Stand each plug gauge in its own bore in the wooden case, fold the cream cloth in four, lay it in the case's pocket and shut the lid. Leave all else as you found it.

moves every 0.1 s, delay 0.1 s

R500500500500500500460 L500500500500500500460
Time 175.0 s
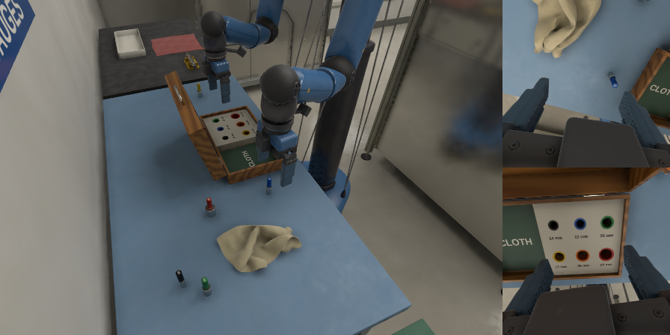C544 R471631474500600500450500587094e513598538 L513628376500600500450500587094e559593437

R495502505499496501460 L500505506499498502460
R486506514498491504460 L500514516497494505460
R478509521496487506500 L500523525495491507500
R475510524495485507500 L500529531494490508460
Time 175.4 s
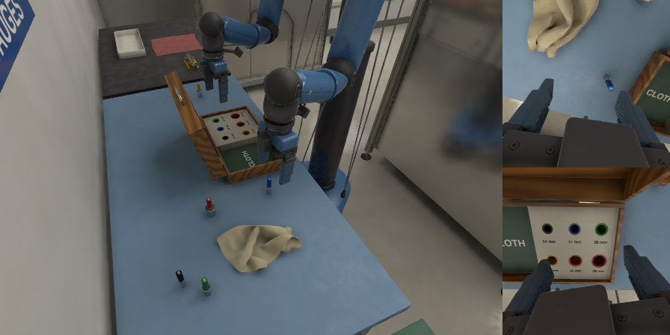C544 R466633478496600497442500582088e513599540 L513633380495600497445500584076e561596441

R474510525494484507460 L500531534494489509468
R473511525494483506469 L500531533493488509500
R473512523494483506500 L500529527494490507500
R474513521494483506500 L500526518496494505500
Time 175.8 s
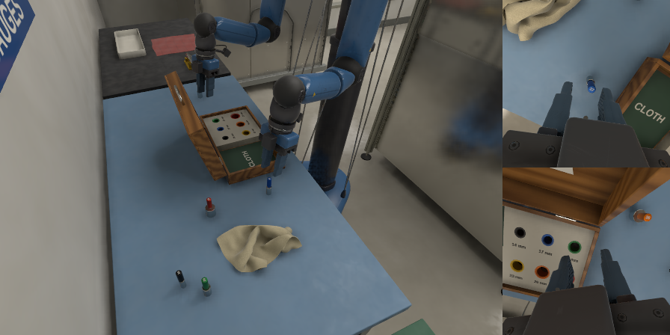C544 R454638489489598486423501564036e516601550 L513646395484598485432500573036e574602459

R473512519493484505500 L500518509498497503500
R472512518492484505500 L500508503499499501500
R471512517492484505500
R470513515492484504500
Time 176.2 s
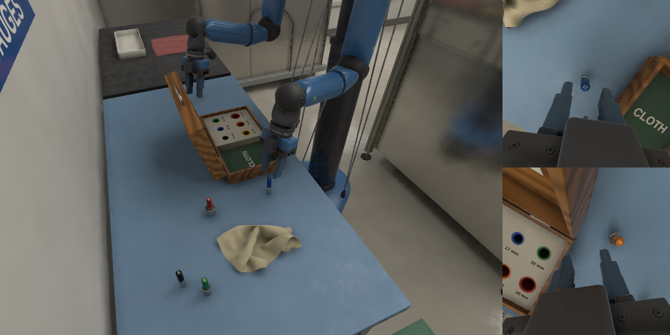C544 R442644497487595472410501543036e517602555 L513653398482597481428500570036e579603466

R473515512492485503500
R478518509494488503500
R486514506496493502500
R494505503
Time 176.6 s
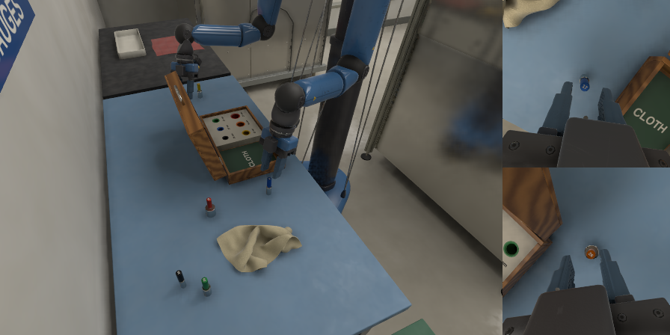C544 R431651502491591460403500523036e511601556 L513652398482597481428500570036e579603466

hold
hold
R501500500
hold
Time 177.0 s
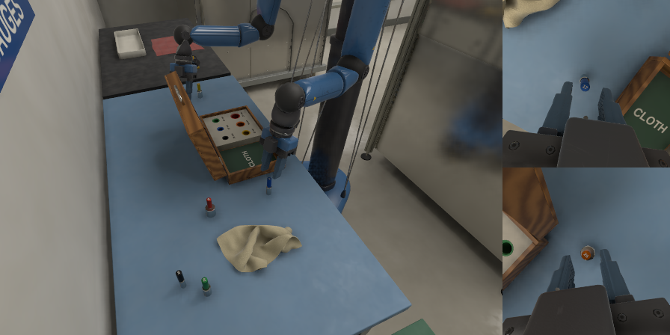C544 R430652503491591459403500523036e510601556 L513652398482597481428500570036e579603466

L499508498
L498521496
L498526496
L498522497
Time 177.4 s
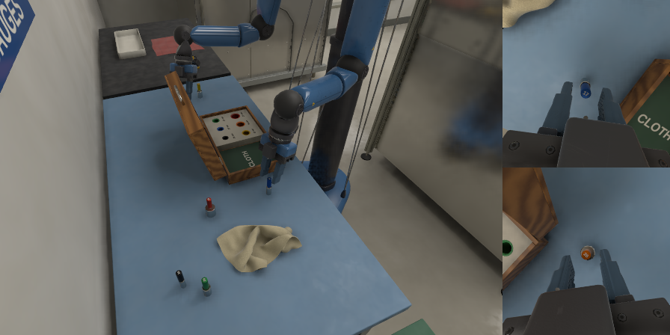C544 R430652503491591459403500523036e510601556 L512659397482597482428500570036e579603465

L499514499
L500505500
hold
hold
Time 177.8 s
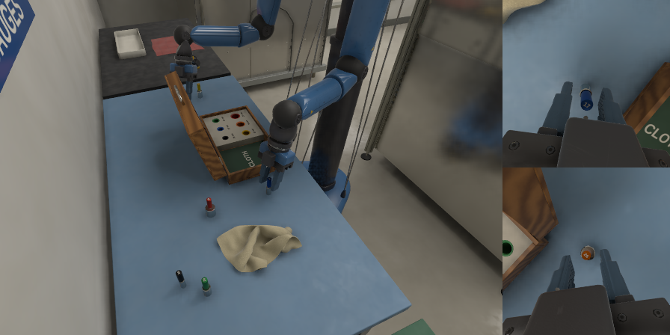C544 R430652502491591459403500523036e510601556 L512664396482597481428500570036e578603465

L500499500500499500464
hold
L500500500
hold
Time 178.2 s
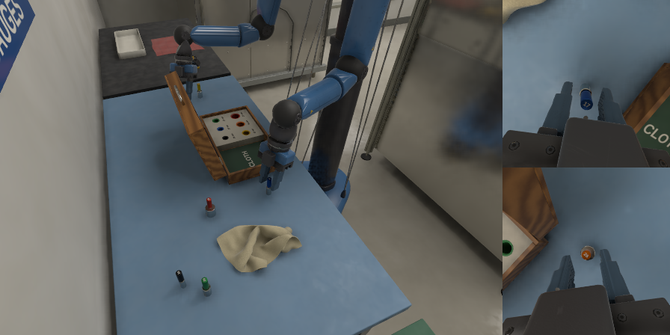C544 R430652503491591459403500523036e510601556 L512663396482597481428500569036e578603465

hold
hold
hold
hold
L500496500
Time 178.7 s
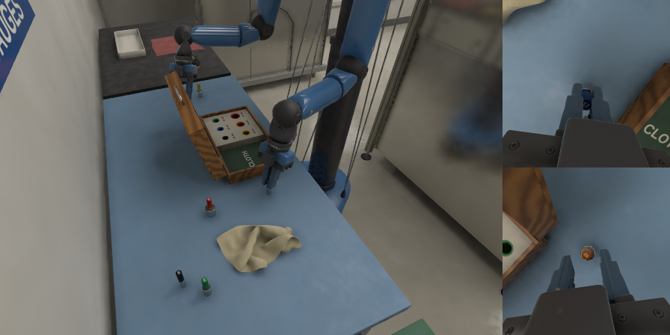C544 R430652503491591459403500523036e510601556 L512664396482597481428500569013e578603465

L499482502500501500500
L496469507500503500500
L489465519500507500500
L482466530500510500500
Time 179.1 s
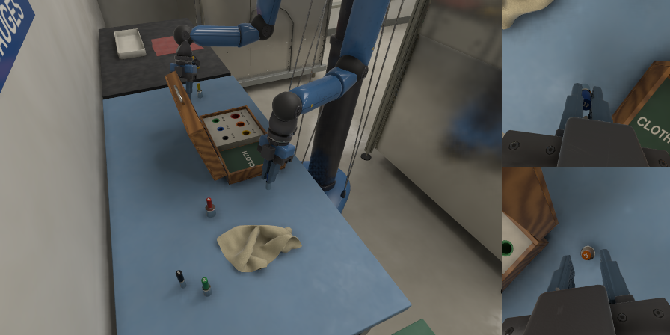C544 R430652502491591459403500523036e510601556 L511656398481597481429500571013e578603465

L477472537500513500500
L474480541500514500500
L474488544500514500500
L473493546501514500500
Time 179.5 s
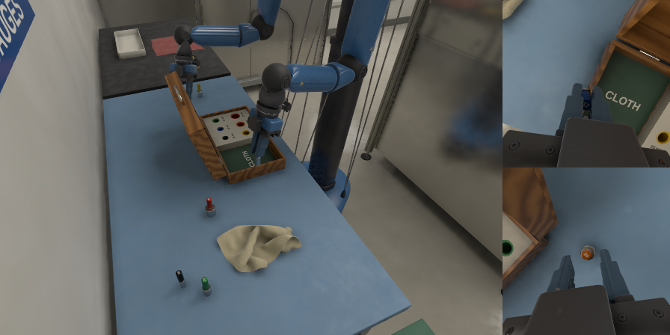C544 R430652503491591459403500523036e510601556 L502644413479596484444501583013e578603467

L473498546501514500500
L473500546501514500500
L474502547501514500500
L473502547501514501500
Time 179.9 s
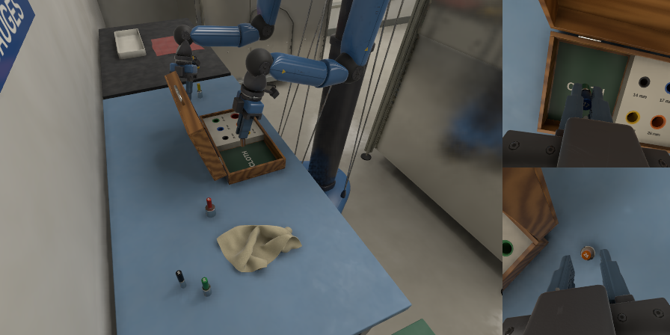C544 R430652502491591459403500523036e510601556 L490642433476597490462501593013e576603467

L473502547500514501500
L473503547500514500500
L473504547501514500500
L475506544501514500500
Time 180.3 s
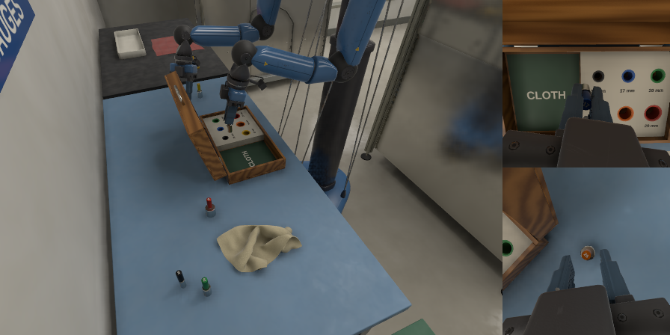C544 R430652503491591459403500523036e510601556 L478643454475597495483501598013e570602468

L480510536500511500500
L485512525500508500500
L493508513
hold
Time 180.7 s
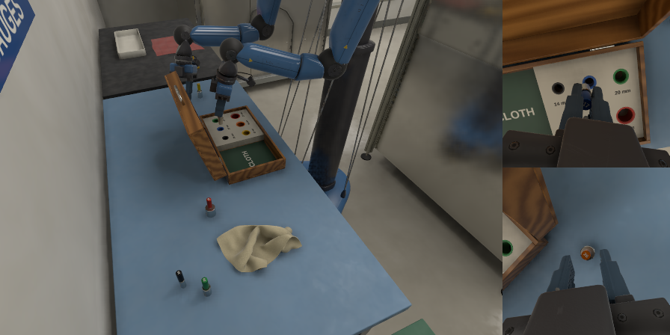C544 R430652503491591459403500523036e510601556 L469648470475597499500501600013e563601470

hold
hold
R500513495 L500509500501500501500
R498525490 L501517500
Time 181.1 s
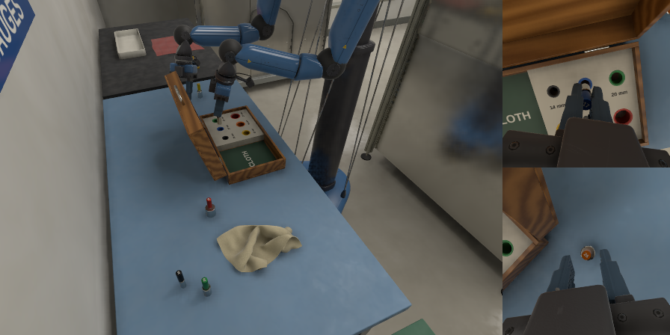C544 R430652502491591459403500523036e510601556 L468648470474597500500500600013e563601470

R498525491500500501500 L501517500
R499518495 L500513500
R500510498 L500512501
L501511500
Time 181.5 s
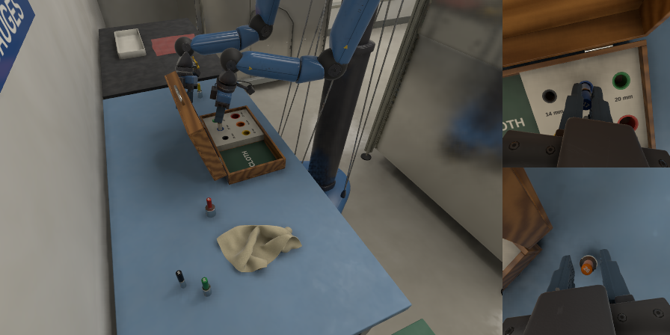C544 R430662499490591459403500523036e509601555 L468655471474596501500499600013e564601470

L500511500
L500510500
L500506500
hold
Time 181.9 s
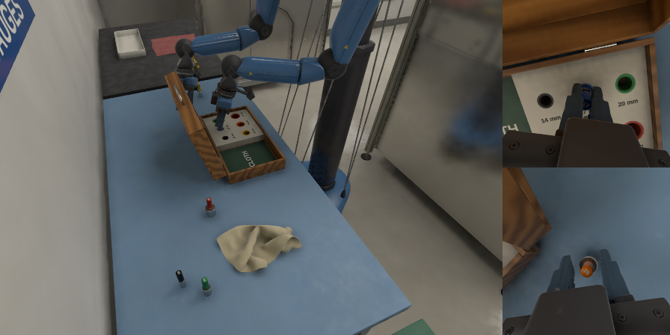C544 R430663499490590459403499523036e509601555 L468661471474596500500500600013e564601470

R500500500
hold
R500500500500500500464 L500500500500500500523
hold
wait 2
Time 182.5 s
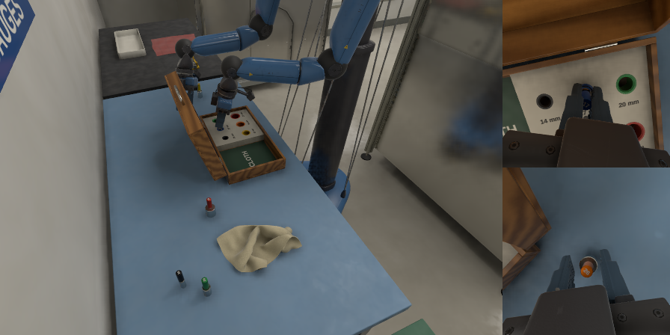C544 R430663499490591459403500523036e509601555 L468661471474596500500500600013e564601470

hold
hold
R500497500 L500497500
R502484500 L500484500
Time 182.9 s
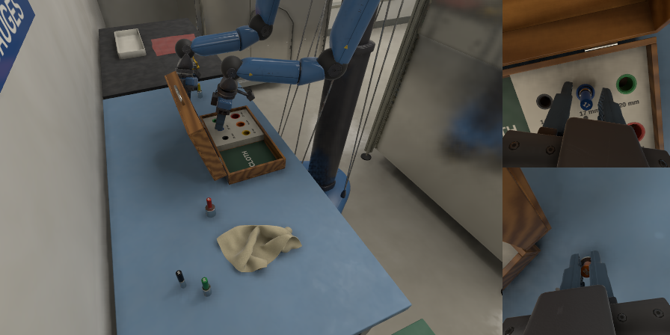C544 R430663499490591459403500523013e509601555 L468661471474596500500500600036e564601470

R508470500 L501472497
R523466498501502500500 L503473481502494498500
R538470496501504500500 L505481463504488497500
R546476492500505500500 L507491454504485497500
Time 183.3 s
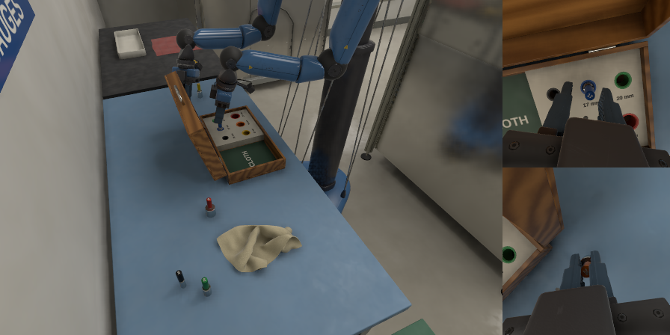C544 R434652499489591460403499524013e514602556 L469652467475597501497498600036e563601469

R548481487500505499500 L509500451504485496500
R547485482500505499500 L510503450504486496500
R547490479500505499500 L512502450504487497500
R547496477499505500500 L517499453503490499500
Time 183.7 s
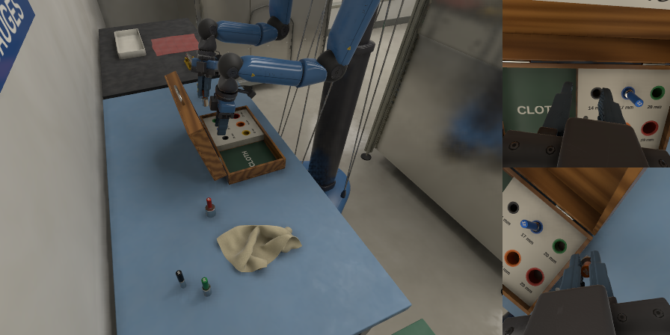C544 R455643494486591461405499532013e528603562 L473650446479598502474492596036e562601464

R547500476499505500500 L522495455502493500500
R547503476499505500500 L526492457501498500500
R545505476499504500500 L526490458500502501500
R536509480499503500500 L520492456501503503500
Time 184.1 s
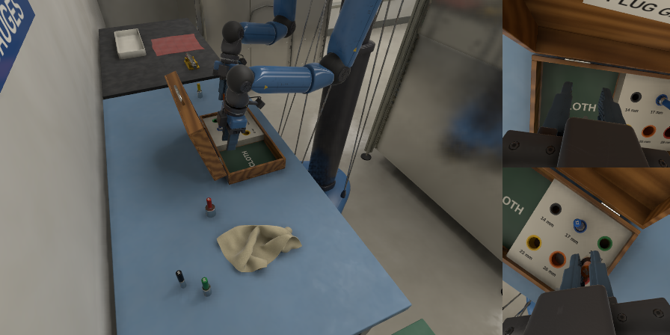C544 R476643484482591462408499540013e533603569 L482648425480598505464488593036e564601460

R525513486499503499500 L513496453502503504500
R513510493 L504500451503502504500
L496503451502500503500
R500500500 L488504452500498502500
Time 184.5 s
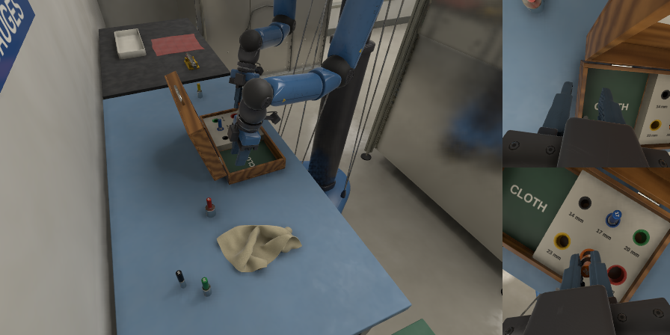C544 R488647477481591462410500544013e533603571 L488646405474596509469483594036e563599452

L481505454498497502500
L471505459493495500500
L465505467489494498500
L467508479488495497500
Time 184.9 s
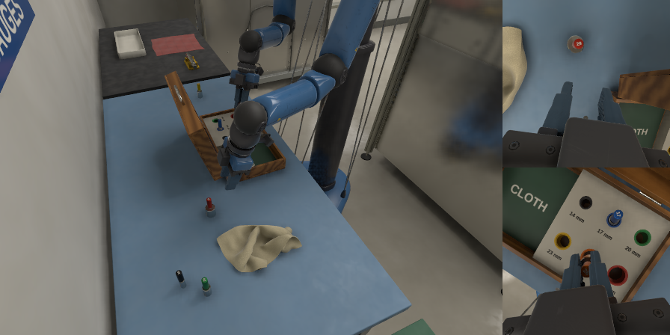C544 R488648477481591462410500544013e533603571 L480649384472596505465485593036e552592439

L475510489490496497500
L486507496494497498500
hold
hold
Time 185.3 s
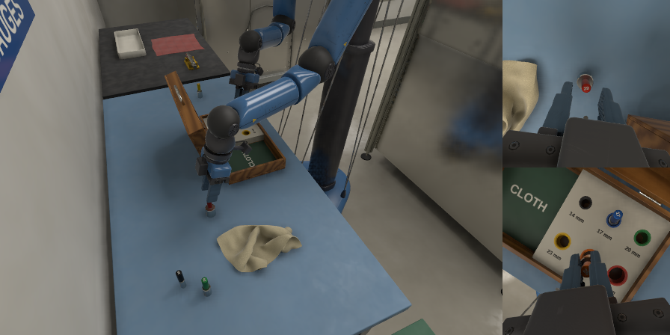C544 R488648477482591462410500544013e533603571 L469653377476597491459499591036e543586435

hold
hold
hold
R499508499 L497513500
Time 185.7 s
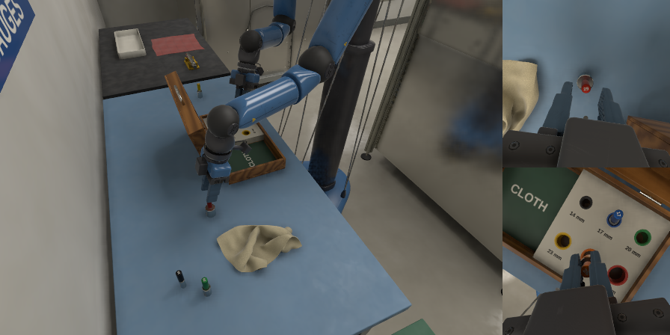C544 R488648477481591462410500544013e533603571 L470653377476597490459499591036e543586435

R498516498500500501500 L496525499499501500500
R498516499 L497525498
R500513500 L498519499
R500511501 L499509499
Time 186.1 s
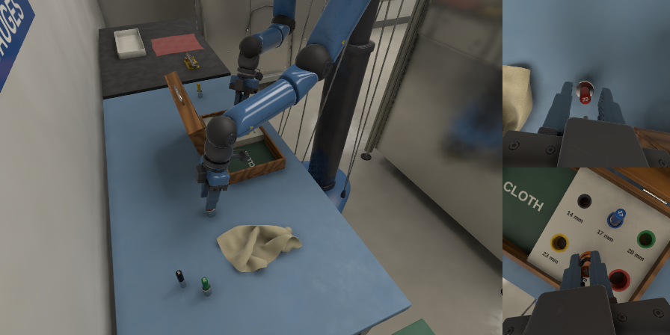C544 R487653476481590462410499544013e533603571 L468661377476597489460500592036e541584434

R501511501
R500511501
R500510501
R500505501 L500500501
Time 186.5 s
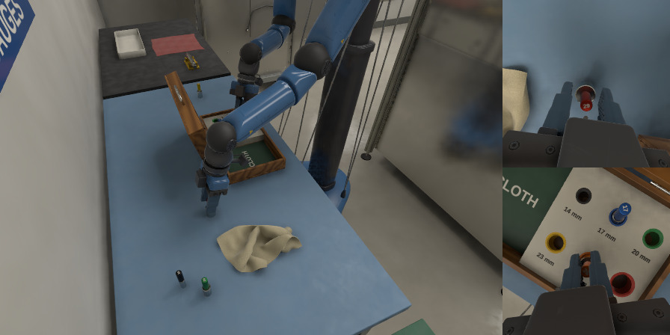C544 R487658477481590462410499544013e533603571 L468663377476597489460500592036e540583433

hold
hold
hold
R500500500501500500523 L500499500500500500464
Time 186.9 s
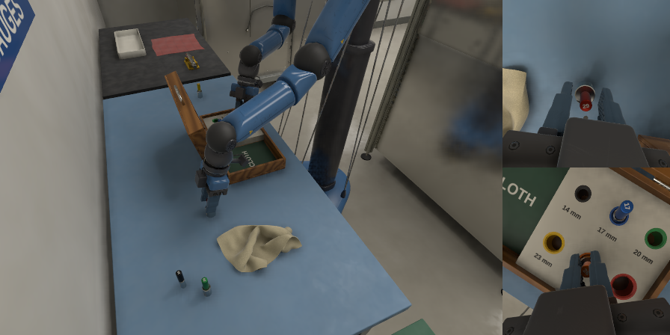C544 R487660477481590462410499544013e533603571 L468664377476597489460500592036e540583433

hold
hold
R500499501
hold
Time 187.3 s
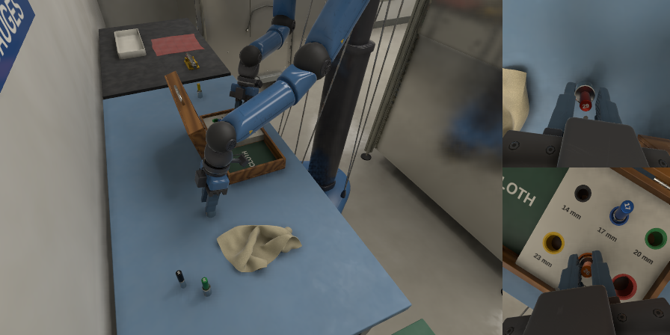C544 R487660476481591462410499544024e533603571 L468663377476597489460500592022e540583433

hold
hold
hold
R500492500 L502492500
R500478500 L506478500500501500500
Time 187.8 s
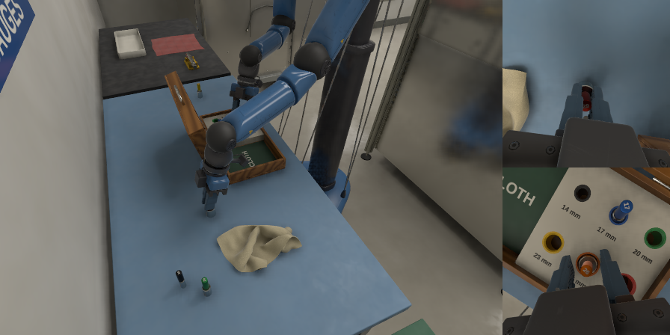C544 R487660477481591462410499544036e533603571 L468663377476597489460500592013e540583433

R495471507500503500500 L517470503500505500500
R487473520501508499500 L533471507500510499500
R479482532502512499500 L541477517501514498500
R474493539502514499500 L537483530501515498500
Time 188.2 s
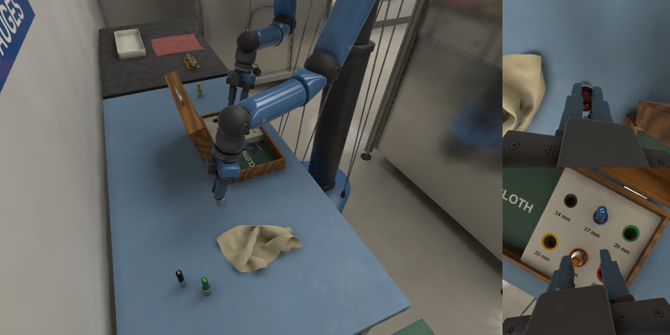C544 R483648482479591465414500551036e534603572 L478651379476597492470501595013e548590438

R471500542503516498500 L527487540500513498500
R470502543503517498500 L514489548500511498500
R470501543502517498500 L504490551501509499500
R470501543502516498500 L498490553501507500500
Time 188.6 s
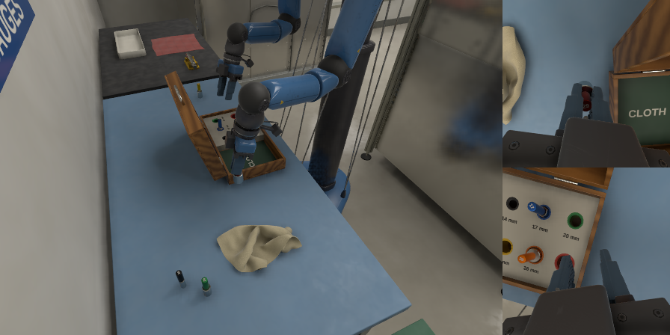C544 R470648501474593474428500570036e539602574 L488646397477597496488501599013e560598450

R470501543503516498500 L494491553500506500500
R471501542503517498500 L492492552500506500500
R471502542502517498500 L489491551501506500500
R471502542502517497500 L487491552501505501500
